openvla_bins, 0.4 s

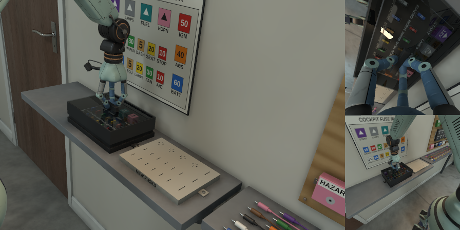R -206 -39 1066, -11 90 43, 70 -24 68, 6, tips 0 -18 146, 4 5 145, -6 5 143. Base. Camera 552, 11 -89 -44

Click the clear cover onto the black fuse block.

127 137 132 128 128 128 70 128 128 128 128 128 128 128 128 128 128 128 128
